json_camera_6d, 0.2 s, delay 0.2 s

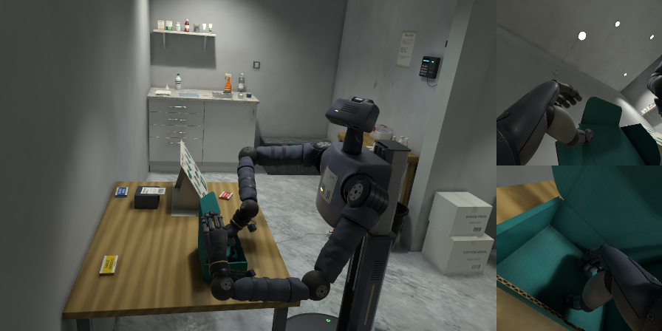R -106 360 1481, -8 94 34, -95 3 -31, 60, tips 14 10 124, 21 86 125, 4 84 125, -12 88 121, -27 89 109. L -121 204 1274, -38 -34 86, -15 94 31, 60, tips 15 -10 124, 21 -85 125, 4 -84 125, -13 -85 122, -27 -84 109. Base. Camera 861, 8 -94 -34
{"right": {"position": [-0.106, 0.360, 1.481], "rotation": [0.298, 0.343, -0.891, -0.951, 0.030, -0.306], "gripper": 0.060, "thumb": [0.014, 0.010, 0.124], "index": [0.021, 0.086, 0.125], "middle": [0.004, 0.084, 0.125], "ring": [-0.012, 0.088, 0.121], "little": [-0.027, 0.089, 0.109]}, "left": {"position": [-0.121, 0.204, 1.274], "rotation": [0.914, 0.011, 0.406, -0.148, 0.939, 0.309], "gripper": 0.060, "thumb": [0.015, -0.010, 0.124], "index": [0.021, -0.085, 0.125], "middle": [0.004, -0.084, 0.125], "ring": [-0.013, -0.085, 0.122], "little": [-0.027, -0.084, 0.109]}, "base": [0.000, 0.000, 0.000]}

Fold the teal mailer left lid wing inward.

{"right": {"position": [-0.105, 0.373, 1.489], "rotation": [0.298, 0.349, -0.888, -0.952, 0.034, -0.306], "gripper": 0.064, "thumb": [0.015, 0.007, 0.125], "index": [0.022, 0.086, 0.125], "middle": [0.004, 0.086, 0.125], "ring": [-0.012, 0.088, 0.121], "little": [-0.027, 0.090, 0.109]}, "left": {"position": [-0.121, 0.225, 1.239], "rotation": [0.899, -0.275, 0.342, 0.141, 0.919, 0.368], "gripper": 0.061, "thumb": [0.014, -0.009, 0.124], "index": [0.021, -0.085, 0.125], "middle": [0.004, -0.085, 0.125], "ring": [-0.013, -0.085, 0.122], "little": [-0.027, -0.087, 0.109]}, "base": [0.000, 0.000, 0.000]}
